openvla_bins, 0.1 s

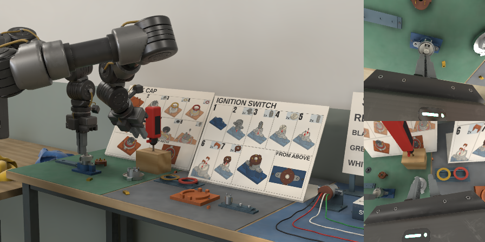R -133 42 1819, 34 58 74, 88 8 -46, 21. L -341 101 1941, -1 99 16, 77 11 -63, 3. Base. Camera 491, 1 -99 -16

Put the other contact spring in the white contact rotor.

128 128 128 128 128 128 48 128 129 128 127 128 128 1 128 128 128
